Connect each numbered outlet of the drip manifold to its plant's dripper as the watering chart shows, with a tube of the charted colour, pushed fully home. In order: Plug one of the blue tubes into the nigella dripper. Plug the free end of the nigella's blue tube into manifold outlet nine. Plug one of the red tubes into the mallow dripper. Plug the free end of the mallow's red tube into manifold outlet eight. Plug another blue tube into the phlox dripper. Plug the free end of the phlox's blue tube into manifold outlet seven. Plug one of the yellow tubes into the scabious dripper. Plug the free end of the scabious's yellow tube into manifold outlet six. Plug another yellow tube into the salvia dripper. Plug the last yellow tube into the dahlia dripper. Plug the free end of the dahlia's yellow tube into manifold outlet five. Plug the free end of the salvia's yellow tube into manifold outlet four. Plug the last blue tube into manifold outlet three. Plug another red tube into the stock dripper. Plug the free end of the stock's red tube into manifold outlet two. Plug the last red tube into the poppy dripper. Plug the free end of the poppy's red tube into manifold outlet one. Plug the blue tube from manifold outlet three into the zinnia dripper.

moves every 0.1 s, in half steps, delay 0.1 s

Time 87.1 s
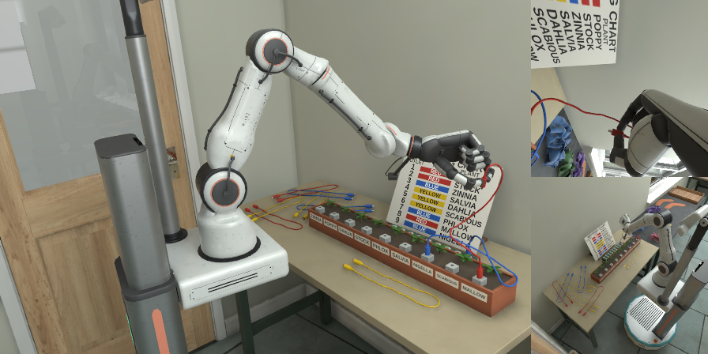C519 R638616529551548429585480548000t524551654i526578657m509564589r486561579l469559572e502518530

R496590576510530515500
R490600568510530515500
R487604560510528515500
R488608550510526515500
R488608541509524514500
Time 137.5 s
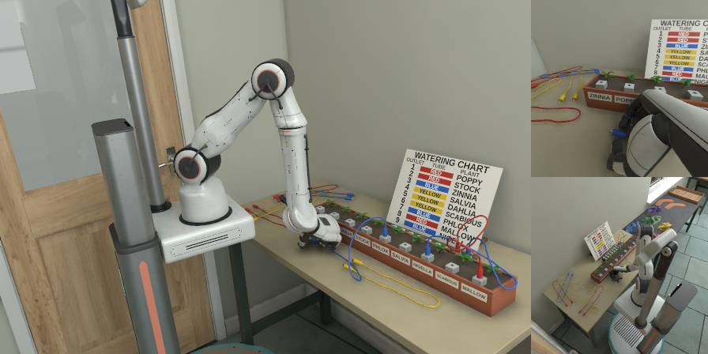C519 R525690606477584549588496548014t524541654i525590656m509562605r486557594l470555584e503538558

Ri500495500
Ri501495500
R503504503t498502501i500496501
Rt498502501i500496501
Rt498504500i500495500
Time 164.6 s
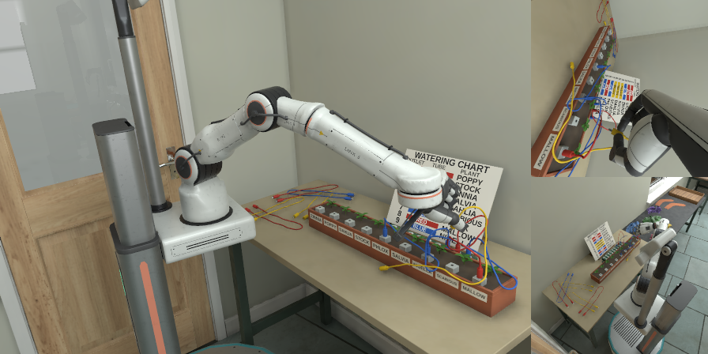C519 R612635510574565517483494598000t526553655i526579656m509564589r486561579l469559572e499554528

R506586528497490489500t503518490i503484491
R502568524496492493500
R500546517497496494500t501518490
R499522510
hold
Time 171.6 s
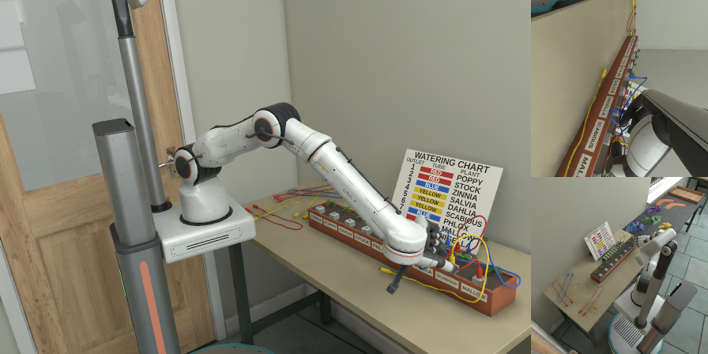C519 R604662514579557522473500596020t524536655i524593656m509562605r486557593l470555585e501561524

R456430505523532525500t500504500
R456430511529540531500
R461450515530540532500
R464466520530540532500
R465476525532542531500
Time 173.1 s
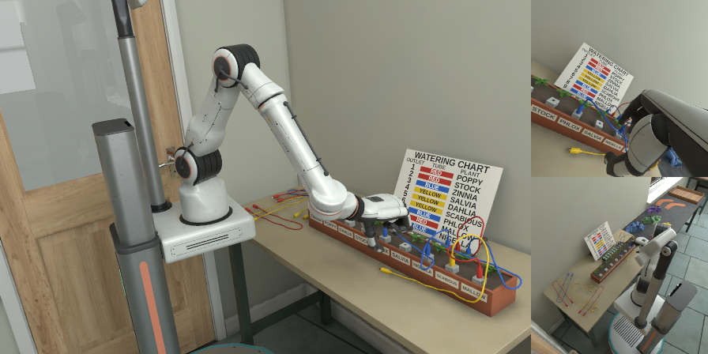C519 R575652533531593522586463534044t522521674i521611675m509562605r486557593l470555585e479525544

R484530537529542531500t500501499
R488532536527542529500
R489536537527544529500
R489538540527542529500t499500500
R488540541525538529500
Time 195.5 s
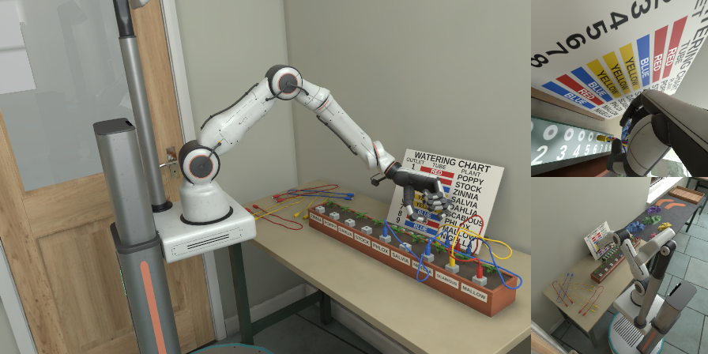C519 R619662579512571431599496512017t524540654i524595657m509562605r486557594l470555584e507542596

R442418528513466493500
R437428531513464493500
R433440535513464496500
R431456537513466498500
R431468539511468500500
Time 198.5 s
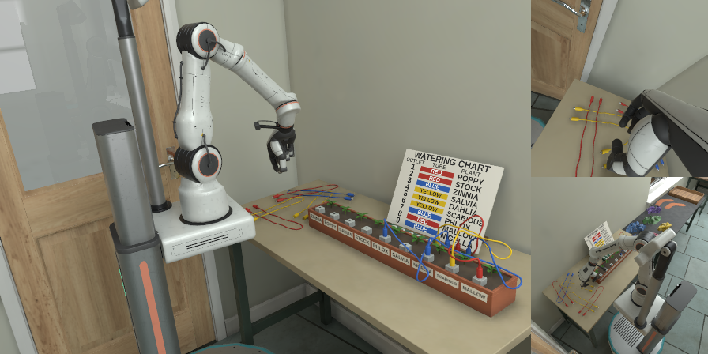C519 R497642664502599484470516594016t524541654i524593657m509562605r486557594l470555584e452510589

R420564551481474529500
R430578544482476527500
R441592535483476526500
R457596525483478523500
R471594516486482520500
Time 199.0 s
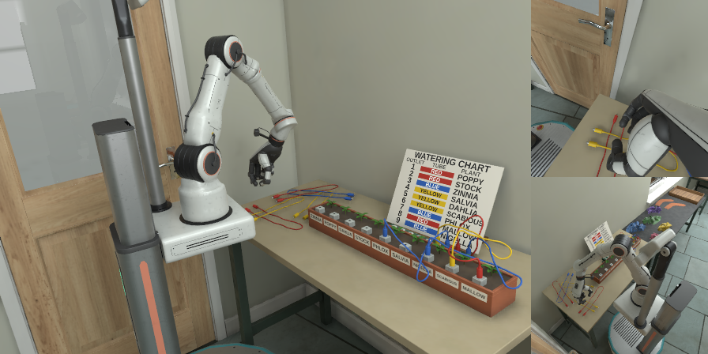C519 R477660676485592463443523579016t524541654i524593657m509562605r486557594l470555584e467522617

R483584509490488516500
R489568503493492510500
R492548500497494506500
R496524499500496503500
R499506499
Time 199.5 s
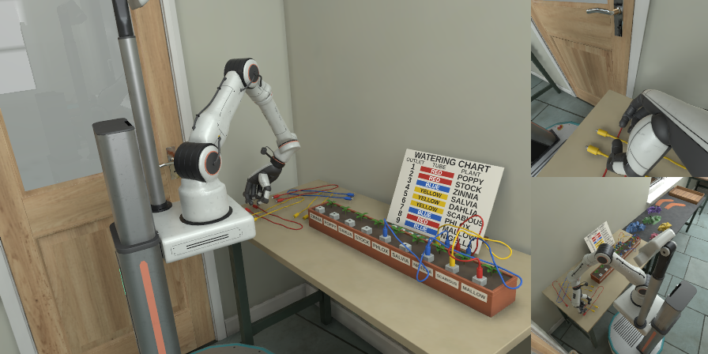C519 R471681679479585451431523569016t524541654i524593657m509562605r486557594l470555584e476541636

hold
hold
hold
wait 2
R500498497
R501498496
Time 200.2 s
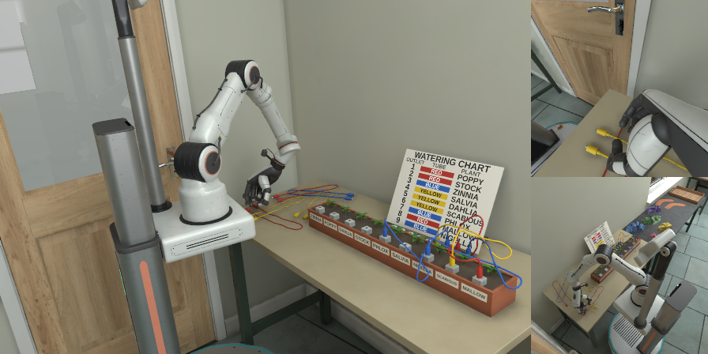C519 R471682679479585451430522568016t524541654i524593657m509562605r486557594l470555584e476542636

hold
hold
hold
R486508483500504500500
R471518467500506500500
R465522461500506500500
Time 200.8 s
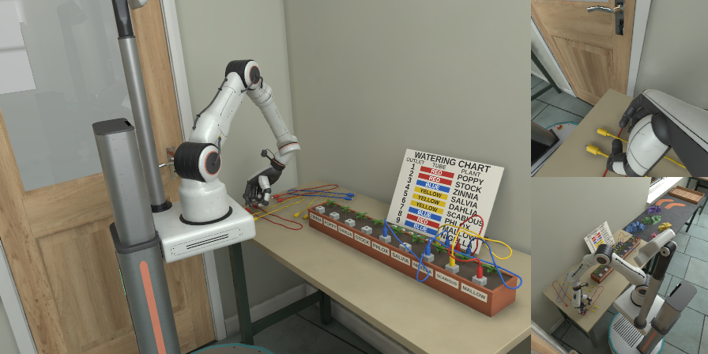C519 R470683678479585451431522569016t524541654i524593657m509562605r486557594l470555584e476541636

R467520465500506500500
R478522476500504500500
R493522490
R500518497
R501514499
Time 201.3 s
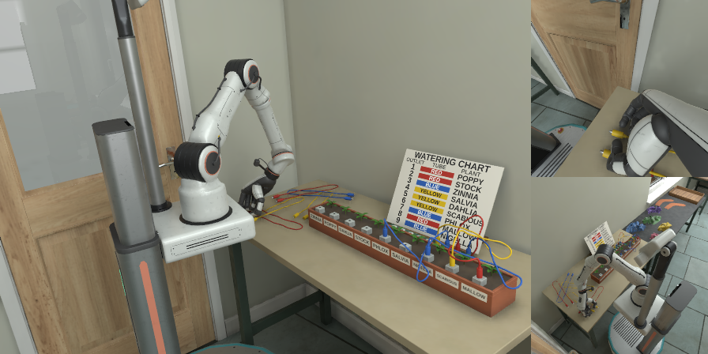C519 R464689671477585452434522572015t524541654i524593656m509562605r486557594l470555584e476541636

Rt500504500i500496501
R501512496
Ri500497501
Rt500503500i500497501
Ri500497501
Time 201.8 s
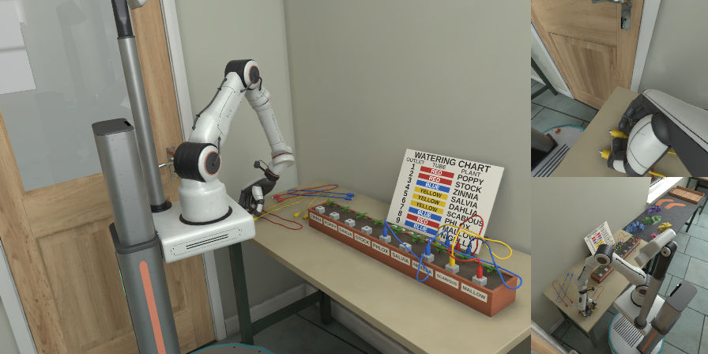C519 R464690671477586454434520572009t524544655i525588655m508561604r486557594l470555584e476541636

Rt500503500i500497501
Rt500504500i500496501
hold
Rt500504500i500496501
Rt500503500i500496501
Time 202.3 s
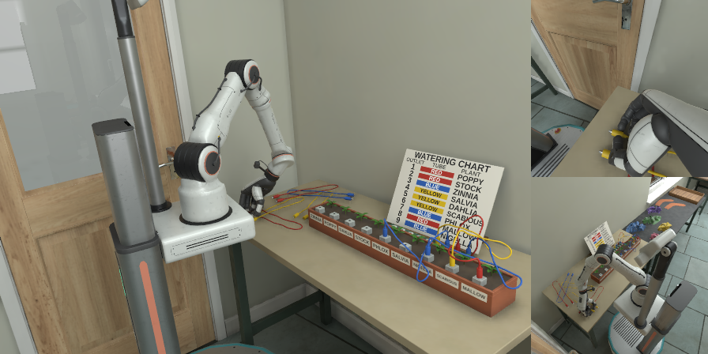C519 R464690671477586455433520572002t524549655i526583656m508561604r486557594l470555584e476541636

Rt500503500i500496501
Rt500502499i500498499
Rt501504498i501496498m500501499r500500498l500500498
Rm500501497r500500496l500501497
Rt500504498
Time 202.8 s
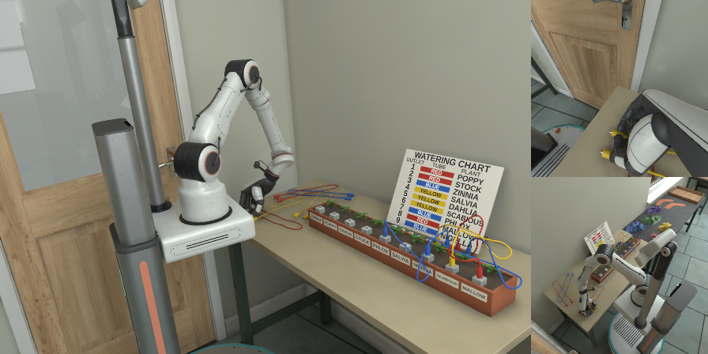C519 R464690671477586455433520572000t524551655i526580656m508561604r486557594l470555584e476541636

Rt500505498i500495498m501500497r500501497l500501498
Rm501500497r500501497l500500498
Rt501506498i501494498r500501497l501500498
hold
Rt501508497i501494497m500500498r499501498l500501498
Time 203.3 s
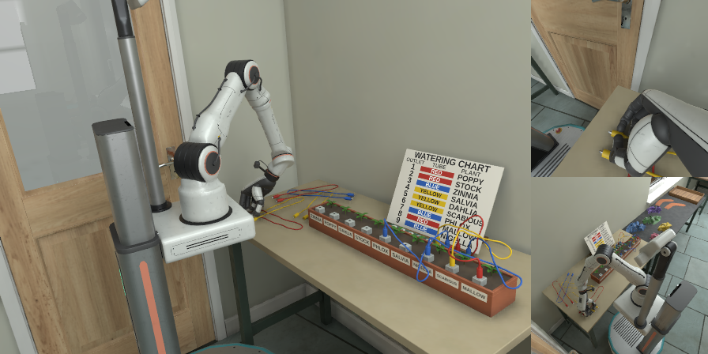C519 R463690671477586454434521572000t524551655i526579656m509562599r486558588l469556580e476542636

R501506496497502500500
Rt501509496i501493497m500501498r500501498l500501498
Rt501510495i501492496m500501498r500501498
hold
hold
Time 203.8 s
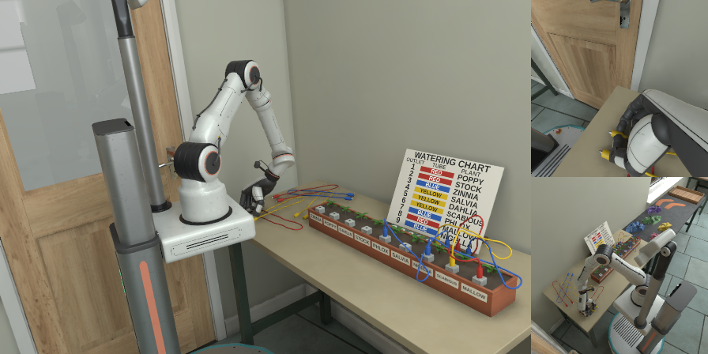C519 R464690671476585453434521572000t525551655i527579656m509563596r486559585l469558577e477542636

Rt501512495i501490495m500500498r500500498l501500498
hold
hold
Rt501513494i502489494m500500498r500501498
Rt501514494i502488494l500501499
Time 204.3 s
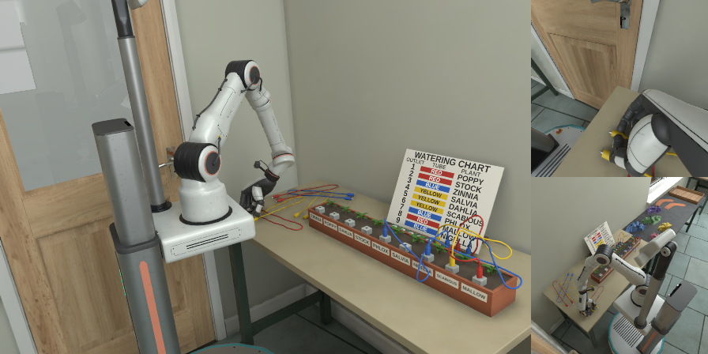C519 R463690671476585453434521572000t525551655i526579656m509563593r486559583l470558575e477542636

hold
Rt502515493i503487493m500501498r499501498l500501499
hold
Rt502517492i503486492l500500499
R500496494i502485492
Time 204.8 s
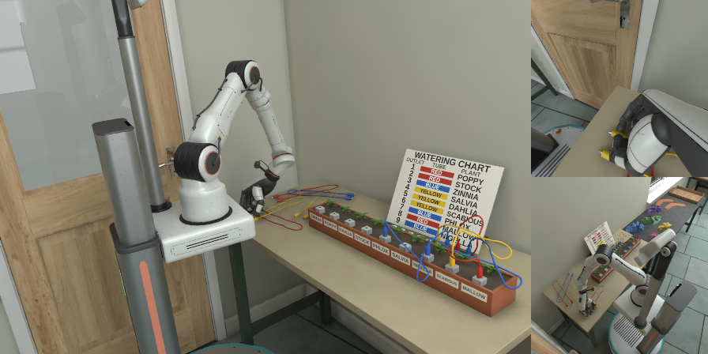C519 R464690671476585453434521572000t525551655i527578656m509564590r486560581l469559574e477542636

R500486494t501518491
R499472496t501517492
R503450500501500499500t501512494i498489494m500500498r500501498l500500499
R517420505504498499500t501510495i497491494
R530394509507498496500t501512494i498489493m500500499r500501499
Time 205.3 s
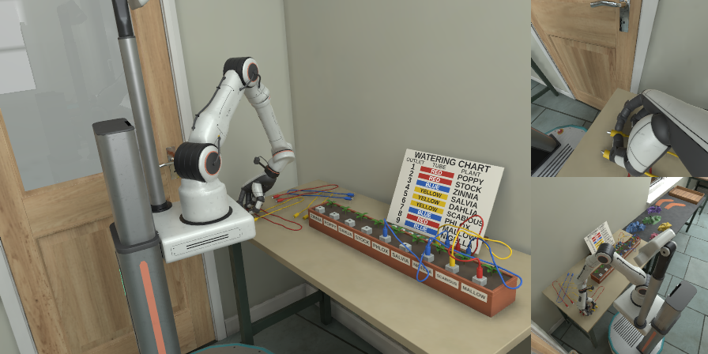C519 R464685671477585453434522572000t525552655i530579658m509564590r485560580l468559573e475538633

R534384511508498494500t502513493i501487492l501500500
R534380511510498496500t502515492i502485491
R534380511510498496500t502517491i503483490
R534378508511498494500t503519490i504482489
R534378505511498494500i504481489
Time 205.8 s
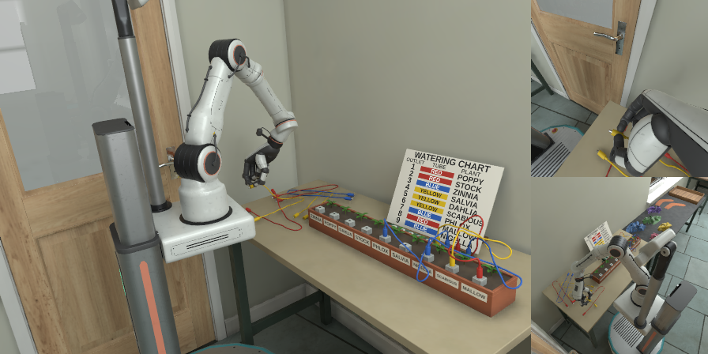C519 R473654675482591462434518573000t524552655i526579657m509564589r486561579l469559572e467522616

R533380501511498494500
R530378492511496494500
R528380483513496493500
R525380474513498493500
R523380467513498493500
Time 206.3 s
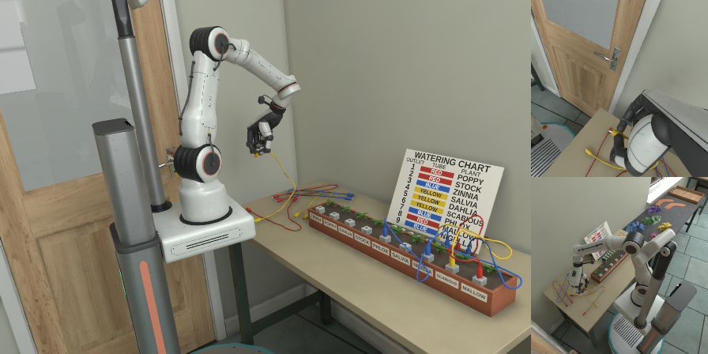C519 R482622675490596474434513574000t524552655i526579657m509564589r486561579l469559572e456512598

R522380463513496493500
R521384459511496491500
R520386456511498491500
R525390449514498491500
R531400433514496491500
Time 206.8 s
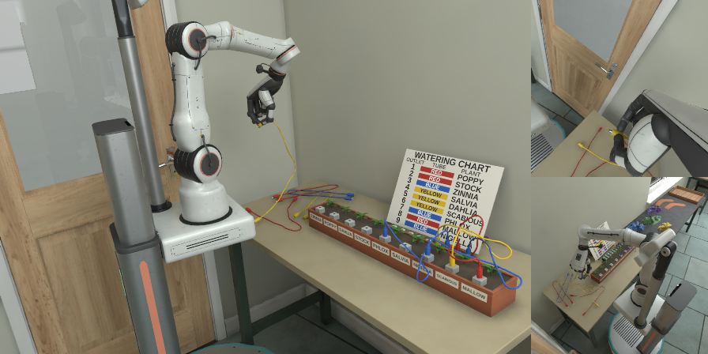C519 R487593667498599486433509574000t524552655i526579657m509564589r486561579l469559572e442508581

R537418416513496490500t502519490i504481488
R542444399513498490500
R543470389511498491500
R546486383511498491500
R548496382510498490500
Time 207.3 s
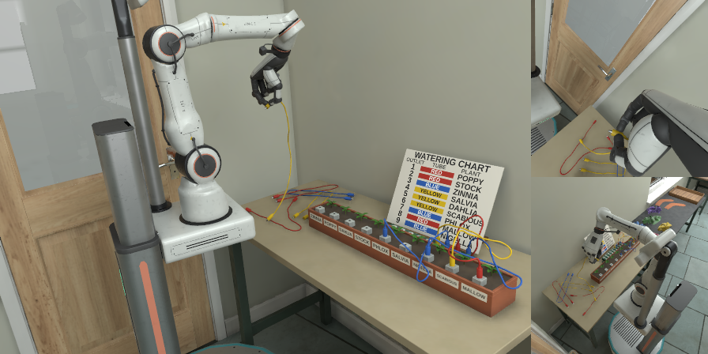C519 R497571646508600502432504573000t524552655i526579657m509564589r486561579l469559572e428509571

R548504382508498489500
R549508380508498489500
R550514385508498489500
R553522387507498487500
R555530392508498489500
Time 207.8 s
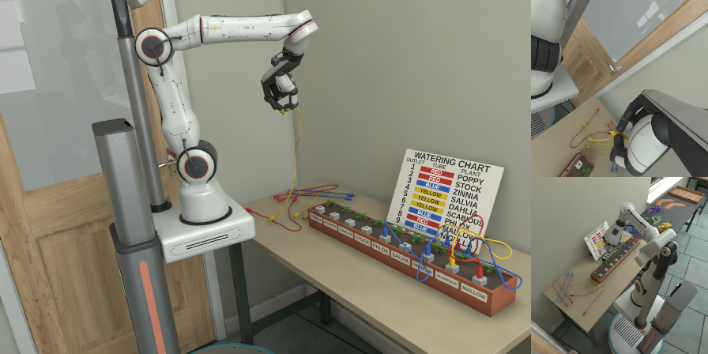C519 R510571615518597516431501573000t524552655i526579657m509564589r486561579l469559572e423509577

R559538393510498487500
R561544397510500487500
R561548397510500487500
R559548401508500486500
R561552403510500484500
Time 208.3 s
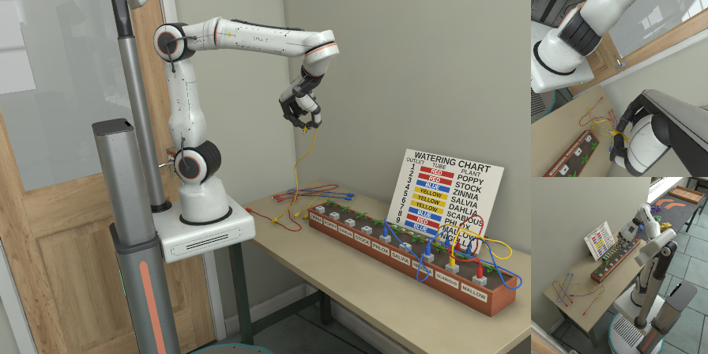C519 R527582584529591530430499572000t524552655i526579657m509564589r486561579l469559572e439508577

R565556404510500484500t501519490
R568560410510500484500
R571568424511500486500
R575574439511500486500
R581582451510502484500
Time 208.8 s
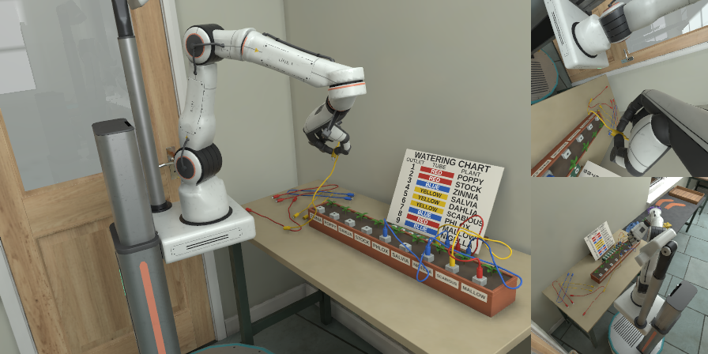C519 R545597560540582542429498570000t524552655i526579657m509564589r486561579l469559572e462512564

R581584462508502486500
R580588469508502486500
R582588476510502484500
R582590484510502484500
R579592493508504486500
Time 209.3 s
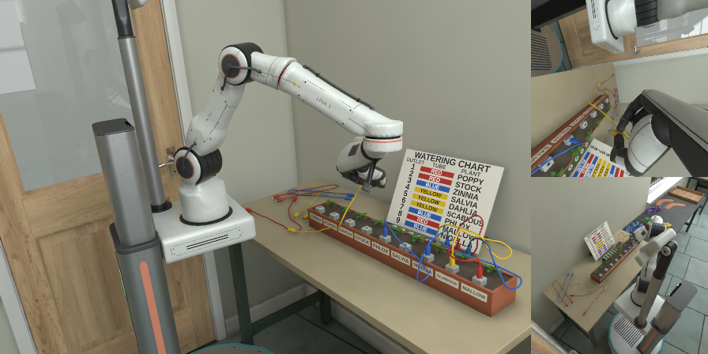C519 R568620550548571552428498569000t524552655i526579657m509564589r486561579l469559572e485527547

R576596504507504487500
R568598510507502487500
R555596512507502490500
R541586512506504491500
R524572509503504491500
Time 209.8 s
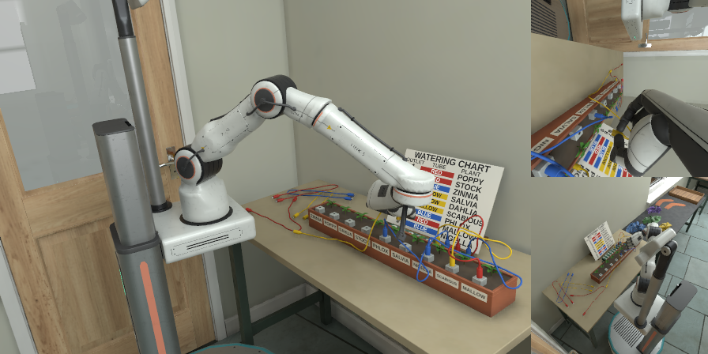C519 R588645551554561558428498569000t524552655i526579657m509564589r486561579l469559572e503549539

R511554505501504493500
R503530500
Rt503520490
R499500501i503481489
Rt502515493i502485492
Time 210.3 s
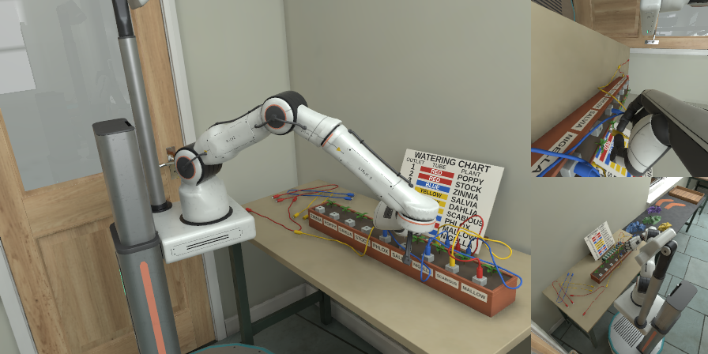C519 R592657552557557558429500570000t524552655i526579657m509564589r486561579l469559572e507557537

Rt502511495i501489494m500501499r500501499l500501499
Rt501510495
Rt502510495i502490495l501500500
Rm500499501
hold
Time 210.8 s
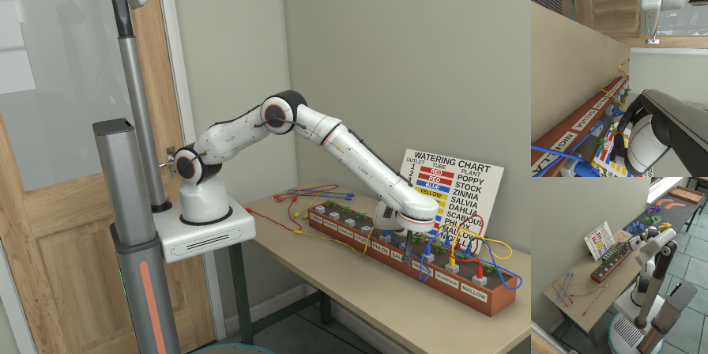C519 R592657552558558558429500571000t524552655i526579658m509565588r486562578l468560571e507557537

hold
R497498503
R496498504
hold
hold
R497500500
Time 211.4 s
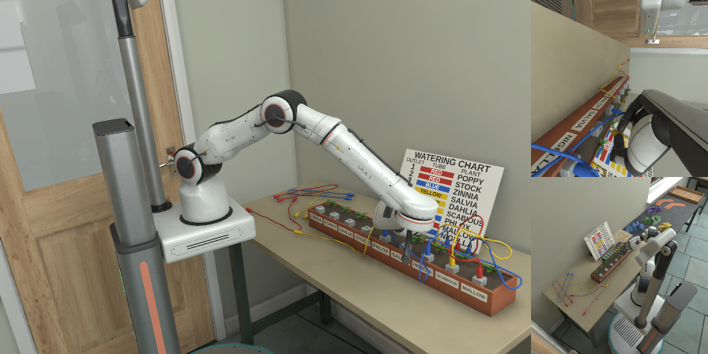C519 R592657552558558558429500571000t524552655i526579658m509564589r486562578l469560572e507557537

R497514500
R499526501t502509496i502491495r499500501
R499524501
R499514501500500500500
R499506504t501508496
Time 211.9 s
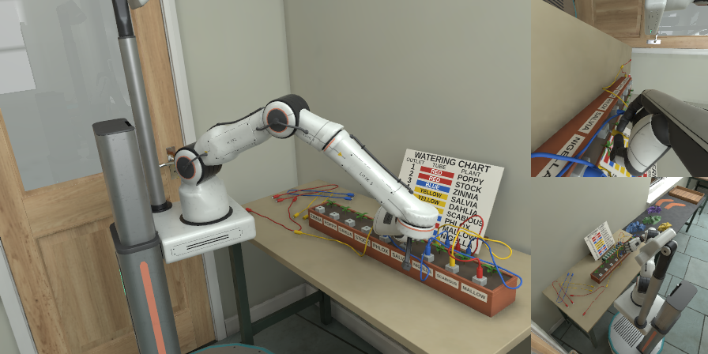C519 R592662552557558558429500570000t524552655i526579658m509564589r485562579l469560572e509560536

hold
R496502501i501492496
R494502497
R493504496t502510496i502490495
R491504494t502511495i502489494
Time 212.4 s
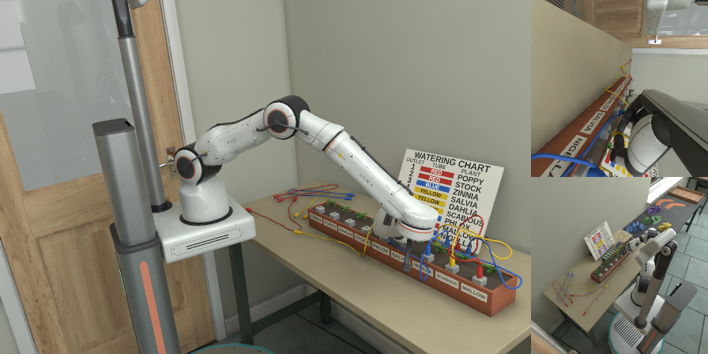C519 R591663552557558558429500570000t523552655i526579658m509564589r485562579l469560572e509560536

Rt503512494i502488493
Rt503514493i502486492
R497502500t504515493i503485492
Ri503485491
hold
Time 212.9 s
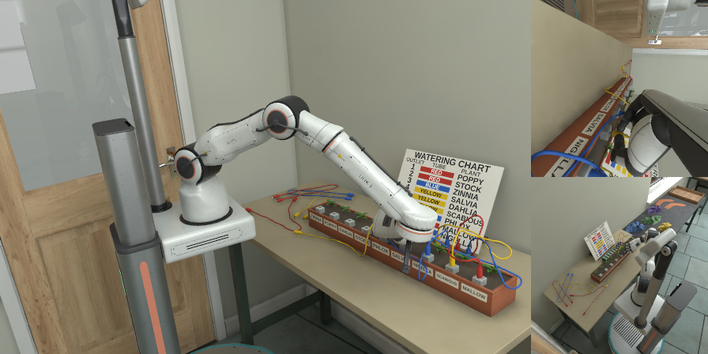C519 R591663552557558558429500570000t523552655i526579658m509564589r485562579l469560572e509560536

hold
R497502500t504518491i504482489m500500501l501500501
Rt506526485i506474483r500499500
R497506497t506529483i506472481
R497510497
R497514497r500500499
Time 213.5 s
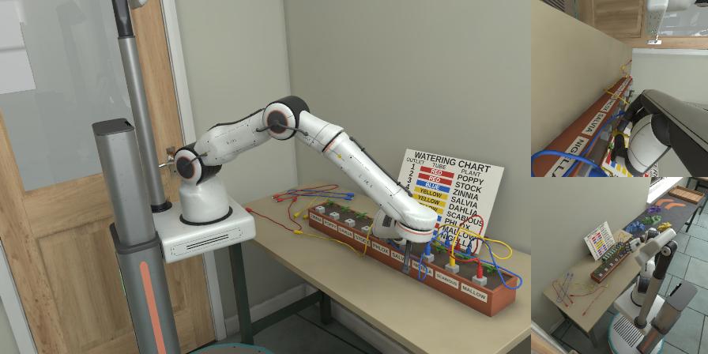C519 R591663551558558558429500570000t522553655i526579658m509564590r485561580l469560573e509561536

R497514497i506471480m500500499
R499514496
R499514496
R496512496
R494510497
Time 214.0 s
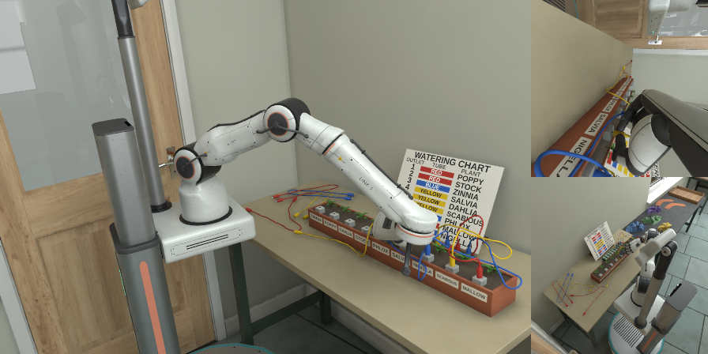C519 R591665551557558558429500570000t521554655i526580659m509564589r485561580l469560573e509562535

hold
R494510500
hold
R496508499
R496504499
R496500499
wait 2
R496500499t507526485i506473481m500500502r500500501
R497500500t505514492i503485489m500499507r500498506l500500503
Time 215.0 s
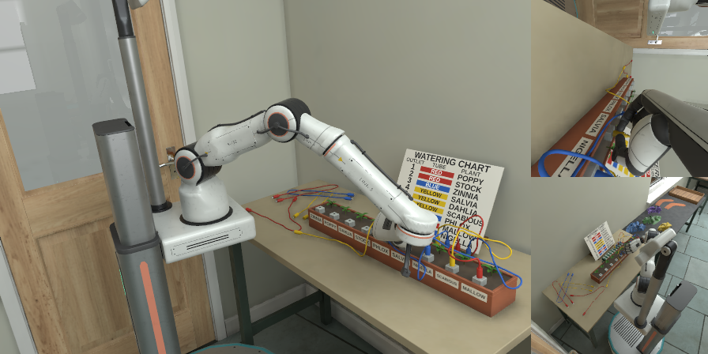C519 R591665551557558558429500570000t521554655i526580659m509564589r485561580l469560573e509562535

Rt504500498i501499496m500497511r500497512l502496507
Rt504495500i500505498m500499508r500498507l502496510
Rt503495500i499505498l501498507
R497498500t501495501i499505500m500500503r500500503l500500505
Rt500498500i499503500m499500503r500500503l500500502
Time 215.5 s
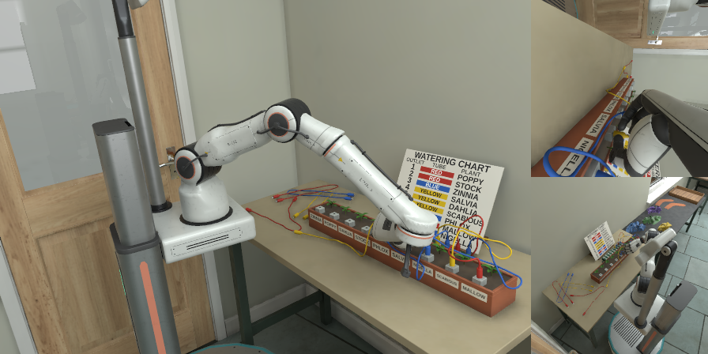C519 R591666551557558558429500570003t525549655i525585656m509562600r486558589l470556583e509562535

Ri500501500m499500503r500500503
Rt500499500m500500503r500499502
Rm500500503
R491494497t500494500i499505500
R481490488t500494500i499506500
R474488478
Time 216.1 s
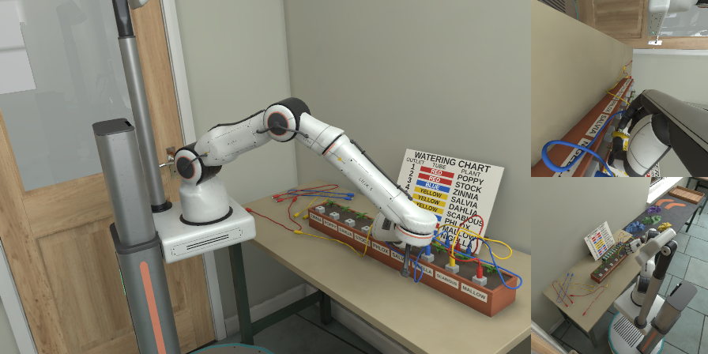C519 R590665551557558558429500570008t525546655i525588656m509561605r486557594l470556585e509561535

R473488474
R473486474i500501500
R471488475
R474464486497498503500
R477422506492498506500
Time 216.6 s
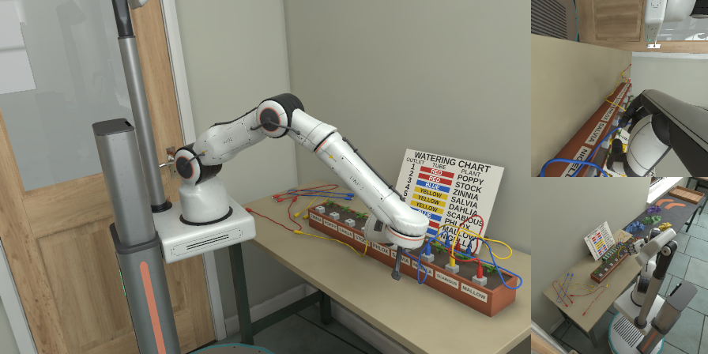C519 R582662543557558558429500570015t525541655i525593656m509562605r486557594l470556585e505558532

R475396532483496509500
R466394553479496513500
R457410573479496516500
R449432590478494517500
R445454600478492517500
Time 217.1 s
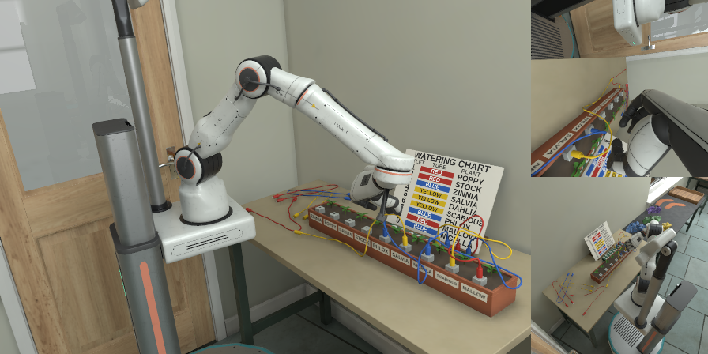C519 R574638555550572548428504569015t525541655i525593656m509562605r486557594l470556585e493534546

R442466606478494517500
R438474607476494519500
R438478610475494517500
R438482610475494517500
R438484613475494517500
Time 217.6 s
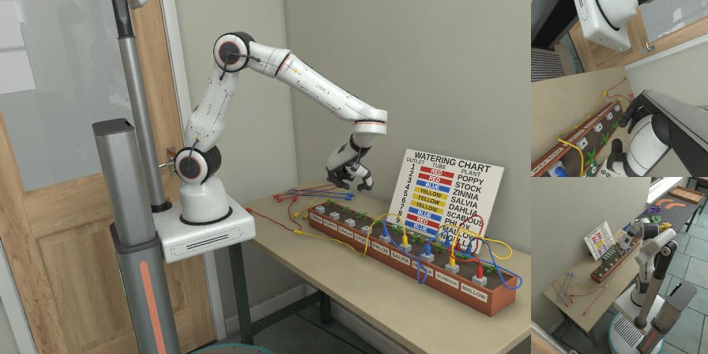C519 R558631583535589530424509564015t525541655i525593656m509562605r486557594l470556585e478518566

R441488610475494517500
R441494613475494517500
R447502610475496517500
R451510611475496515500
R452520615475496515500
